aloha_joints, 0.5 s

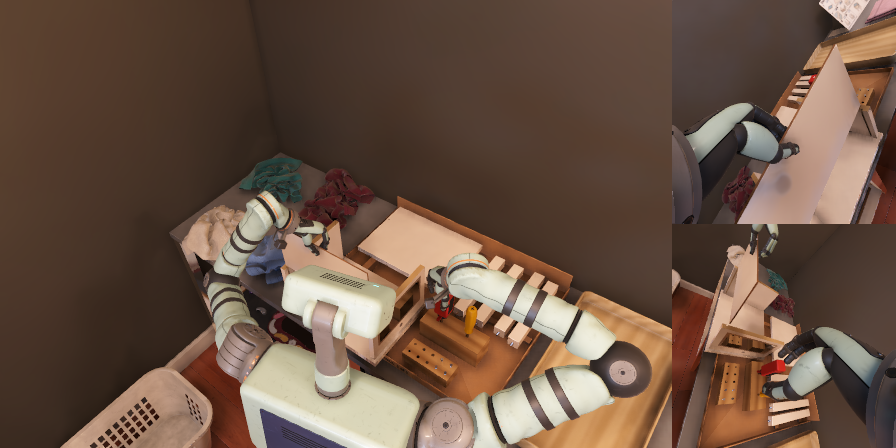R joints 119 82 -67 134 129 -80 67, 348 -106 421, 0 0 -100, 75 66 0, 40, tips 13 13 104, 18 66 106, 3 66 106. L joints 53 57 9 124 140 -135 72, 406 234 383, -1 -9 -100, -77 64 -6, 0, tips 15 -33 104, 18 -48 105, 5 -42 102. Torso joints 234. Base. Camera -373 -312 1373, 62 38 -69, 45 -89 -9
[0.920, 1.001, 0.150, 2.173, 2.441, -2.358, 1.254, 0.00, 0.015, -0.033, 0.104, 0.018, -0.048, 0.105, 0.005, -0.042, 0.102, 2.082, 1.435, -1.166, 2.338, 2.256, -1.395, 1.174, 0.50, 0.013, 0.013, 0.104, 0.018, 0.066, 0.106, 0.003, 0.066, 0.106, 0.234, 0.000, 0.000, 0.000]

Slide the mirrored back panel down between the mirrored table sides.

[0.913, 1.029, 0.137, 2.170, 2.423, -2.303, 1.209, 0.00, 0.013, -0.047, 0.099, 0.018, -0.044, 0.104, 0.005, -0.033, 0.096, 2.085, 1.436, -1.165, 2.336, 2.259, -1.397, 1.174, 0.50, 0.013, 0.012, 0.104, 0.018, 0.066, 0.105, 0.003, 0.066, 0.105, 0.234, 0.000, 0.000, 0.000]
